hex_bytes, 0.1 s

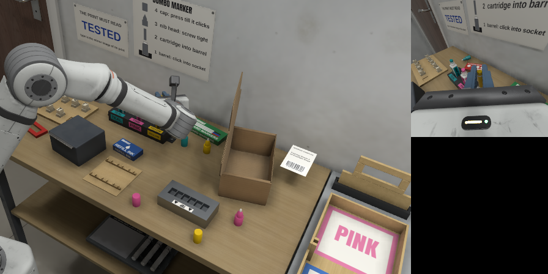R -77 661 1008, -29 26 92, 95 1 30, 11. Base. Camera 819, 6 63 78, 100 -9 0

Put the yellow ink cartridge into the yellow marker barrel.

7837F3822800800800FFF800800800
